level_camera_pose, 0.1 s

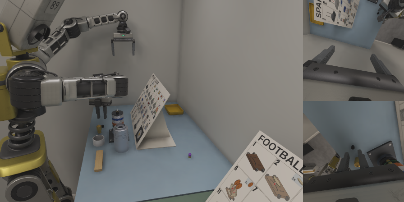R -271 468 988, 0 100 0, 99 0 -11, 27. L -169 156 1222, 0 100 -1, -97 0 -24, 110. Base. Camera 1397, 0 35 93, 100 -1 0
R432617497500600500599500489027 L458539556500600499403500476110 B500500500

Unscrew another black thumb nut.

R434607495500600500586500448027
